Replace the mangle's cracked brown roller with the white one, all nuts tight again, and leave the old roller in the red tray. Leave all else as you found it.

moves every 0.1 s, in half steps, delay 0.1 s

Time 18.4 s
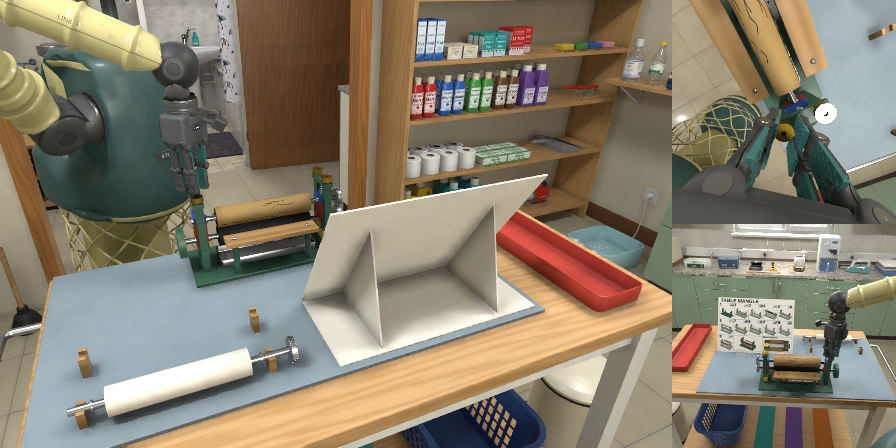C527 R428590480500600500489500401020e316493459

R503502503503384500500
R503502503503386500500e495556454
R503502503503390500500
R503502503503390500500e498552462
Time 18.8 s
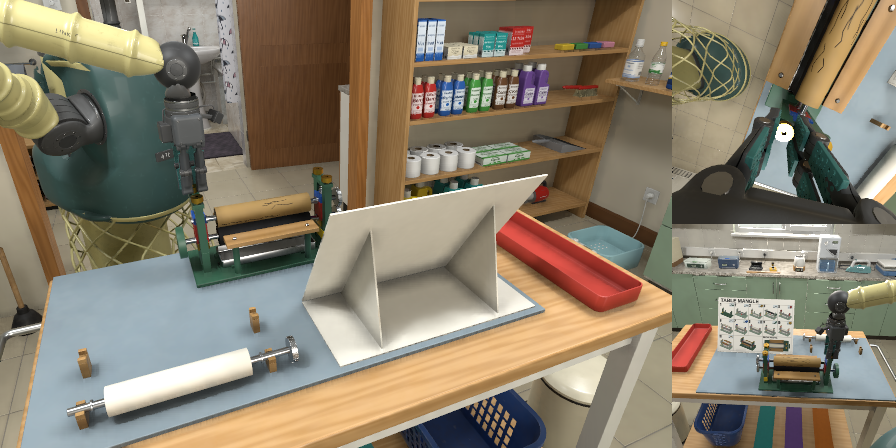C527 R428590480499600500567501426020e316504450

R503502503503390500500
R503502503503388500500
R503502503501388498500e500544472
R503502503501390498500
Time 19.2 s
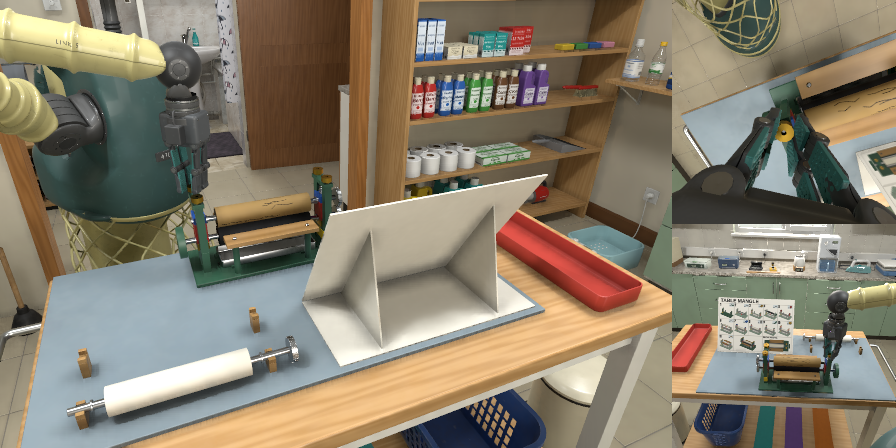C527 R428590480499600500599501487020e316511445

R503502503503390500500e501540477
R503502503503396500513
R503502503503432500500
R503502503501470498500
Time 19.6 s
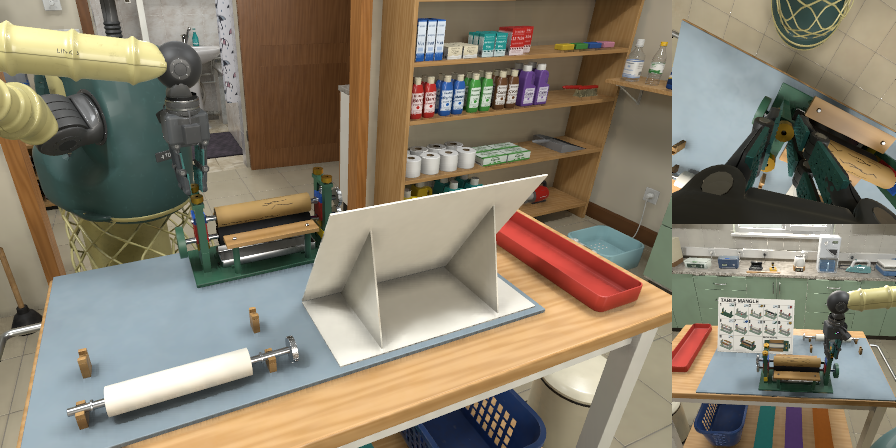C527 R428590480499600500574501567028e316519440

R502500501500492500500
R500500500500498500500
R500500500
hold
